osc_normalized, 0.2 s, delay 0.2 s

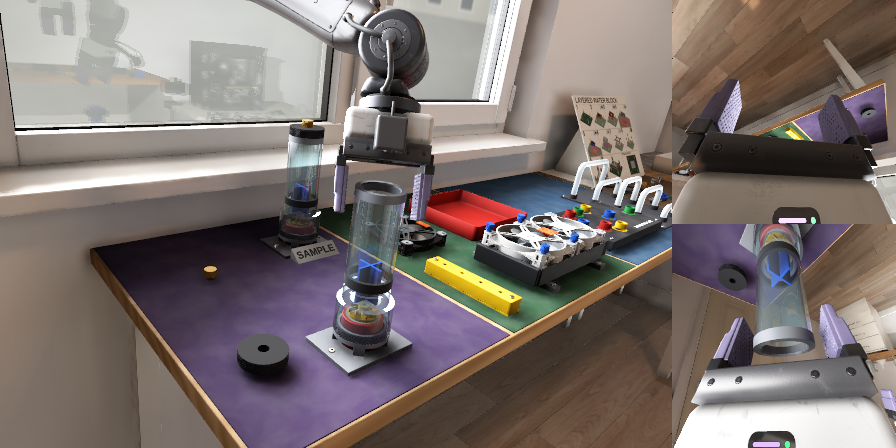R 226 -163 188, 33 3 -94, -8 100 0, 78. L 522 164 284, 0 0 -100, 0 -100 0, 94. Base. Camera 752 -178 360, -93 -6 -36, -10 99 10

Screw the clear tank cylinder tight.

[-0.002, 0.005, 0.007, -0.016, 0.125, -0.002, -0.67, 0.000, 0.000, 0.000, 0.000, 0.000, 0.000, -1.00, 0.000, 0.000, 0.000]
